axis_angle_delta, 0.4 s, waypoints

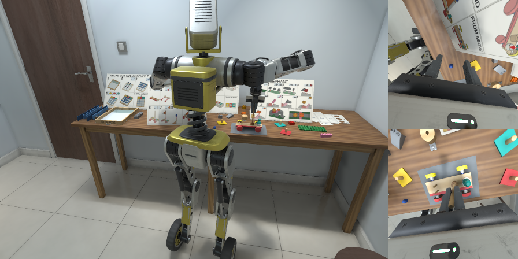R 451 -167 133, 21 5 -98, 24 -97 0, 7. L 375 157 140, 0 0 -100, 96 -28 0, 51. Base. Camera -889 -400 643, 81 40 -44, 43 -90 -3

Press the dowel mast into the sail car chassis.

right position: 0.0 -0.2 0.5; rotation: -0.23 0.96 -0.18 0.5; gripper: 0.0
left position: 0.1 0.0 0.0; rotation: 0.66 0.74 0.07 0.1
base: 0.0 0.0 0.0
